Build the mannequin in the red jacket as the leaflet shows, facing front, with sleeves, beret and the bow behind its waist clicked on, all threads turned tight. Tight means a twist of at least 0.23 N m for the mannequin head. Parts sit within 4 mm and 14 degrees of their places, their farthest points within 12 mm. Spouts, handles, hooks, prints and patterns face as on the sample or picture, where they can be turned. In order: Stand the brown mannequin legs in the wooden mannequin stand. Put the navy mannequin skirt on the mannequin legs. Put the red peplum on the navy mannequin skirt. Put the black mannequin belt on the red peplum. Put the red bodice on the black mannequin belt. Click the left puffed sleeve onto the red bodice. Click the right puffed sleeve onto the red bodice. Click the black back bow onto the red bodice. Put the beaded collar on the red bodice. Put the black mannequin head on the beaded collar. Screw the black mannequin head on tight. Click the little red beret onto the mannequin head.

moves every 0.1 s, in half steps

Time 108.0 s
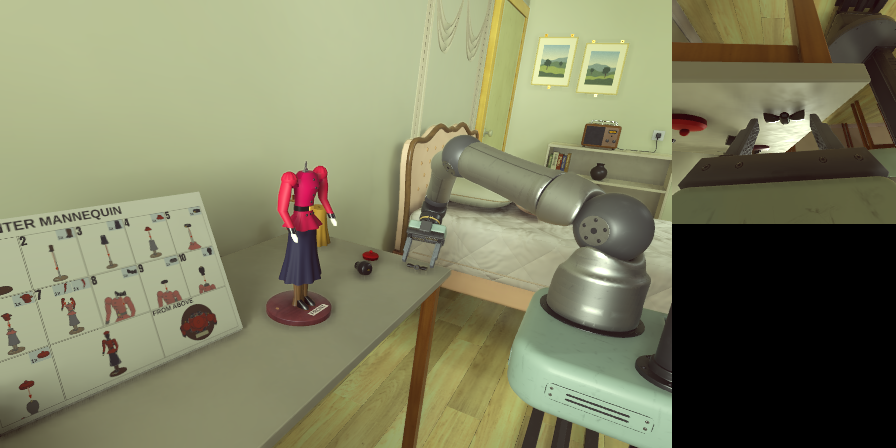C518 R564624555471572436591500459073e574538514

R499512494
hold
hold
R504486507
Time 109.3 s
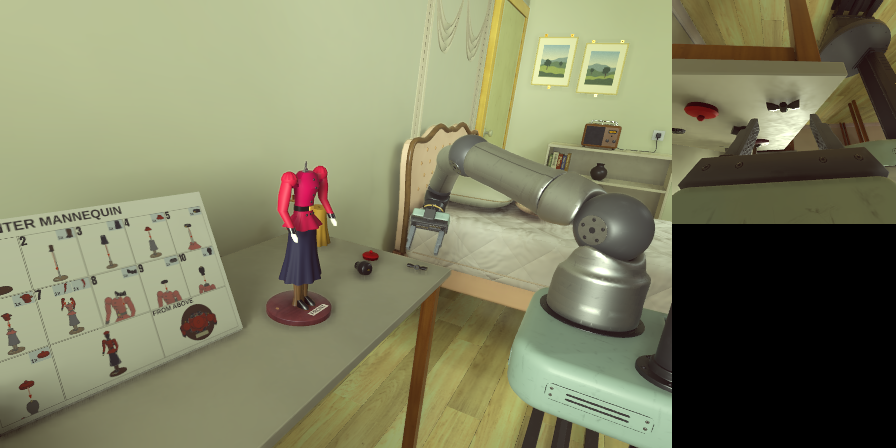C518 R567616561472572436592500460073e578537516

hold
R493510488
R486522476
R485530474
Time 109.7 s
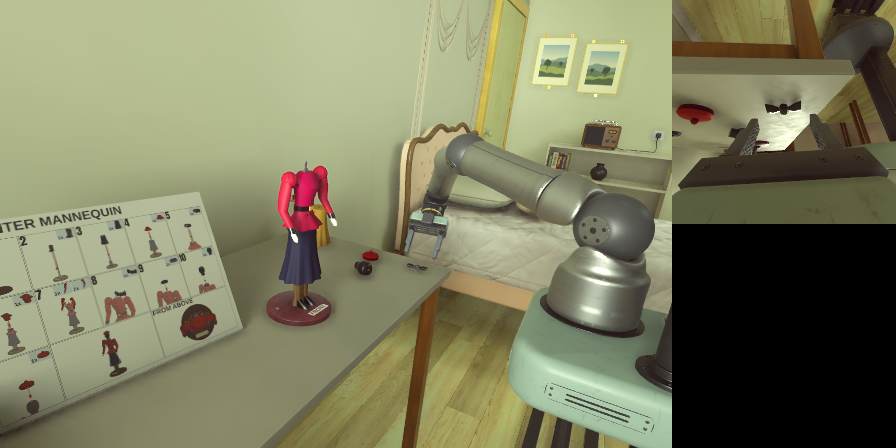C518 R565619558472572436592500460073e576537515

R491536480
R494532485
R493524488
R496512493
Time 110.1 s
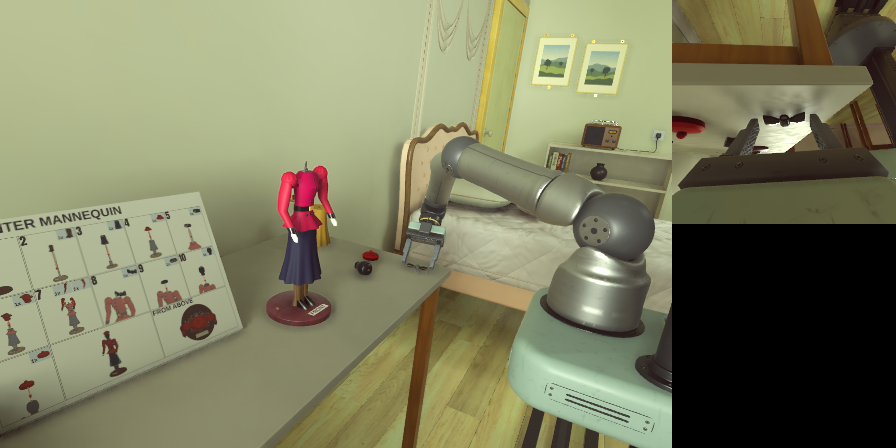C518 R564625555472572436592500460073e574538514

hold
hold
R504486507
R508472514
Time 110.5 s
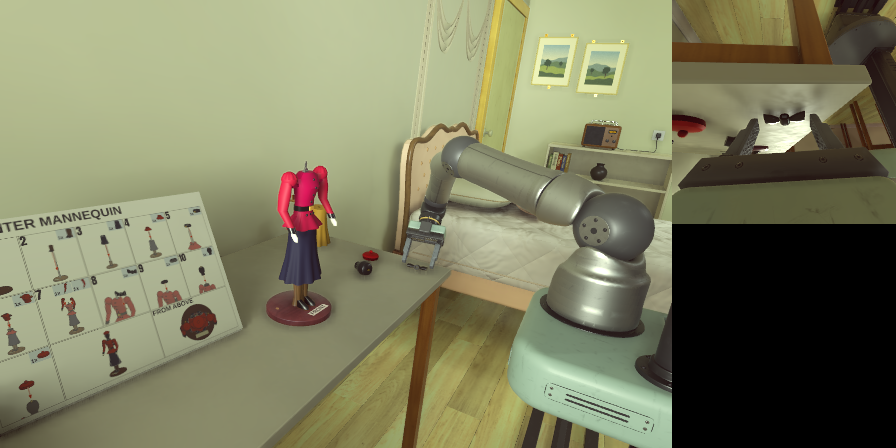C518 R564624555472572436592500460073e574538514

R510460522
R509458525500502500500
R511470524
R509486520500502500500
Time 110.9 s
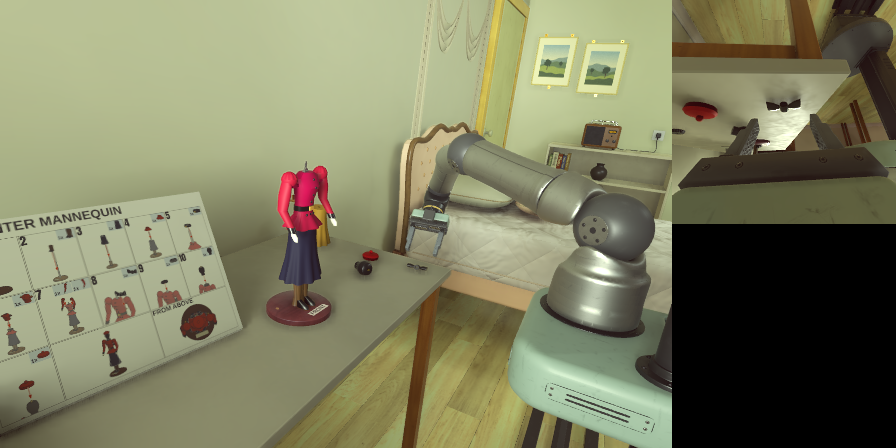C518 R566616560472572437591500460073e577536515

R504496511
hold
hold
hold
hold
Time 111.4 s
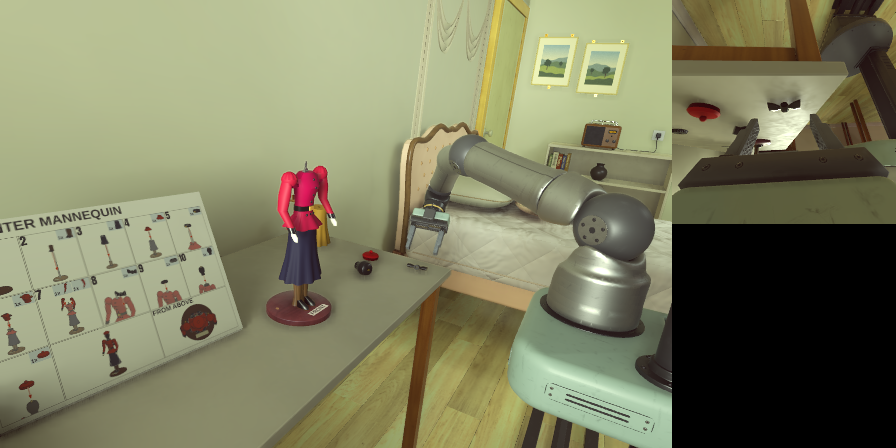C518 R567616562471572437591500459073e578537516

R495510487
R490522474500498500500
R488532470
R490536478
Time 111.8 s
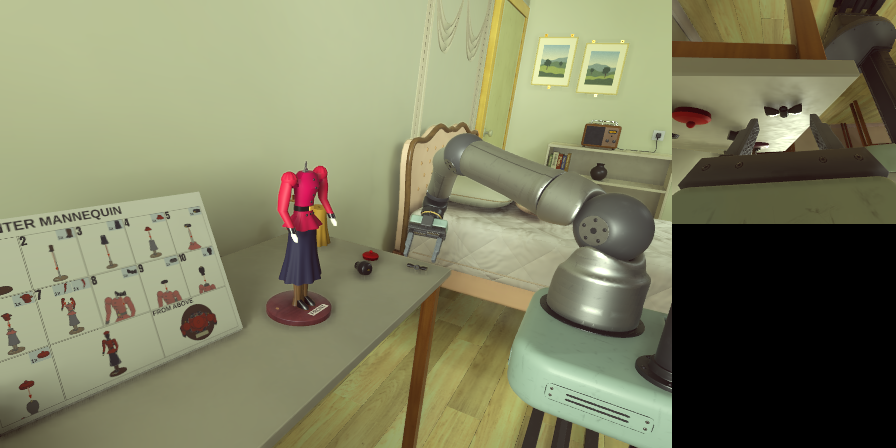C518 R565620557472572436592500460073e575537514

R494532485
R496524489
R496512493
R499504498
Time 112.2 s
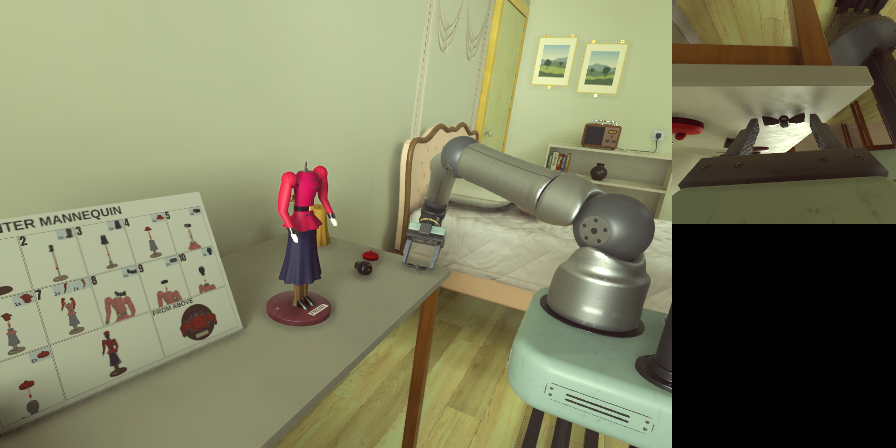C518 R564625555472572436592500460073e573538514

hold
hold
R500500500500500500483
hold
hold
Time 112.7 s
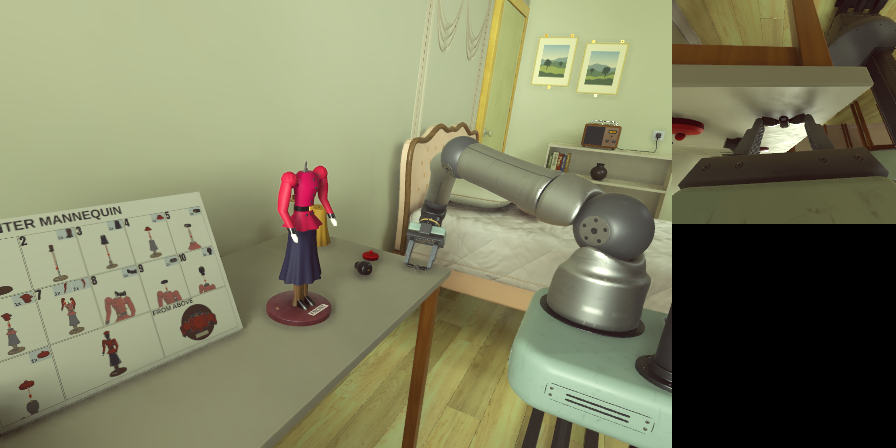C518 R564625555472572436592500460057e573538514

hold
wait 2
R498482497503500498496
R493466492508498498500
R486472483517496497500
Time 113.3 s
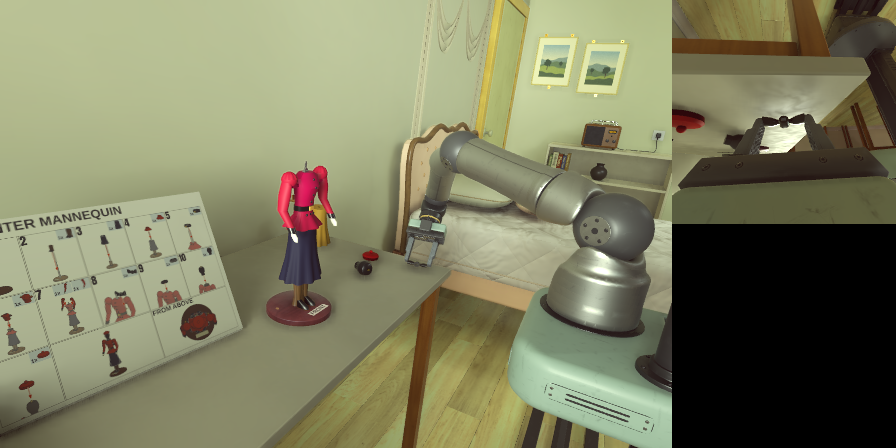C518 R563622554473574438592501460057e571534512

R478488473528494496500
R474494466534492495500
R473496465534490495500
R474498466534490495500
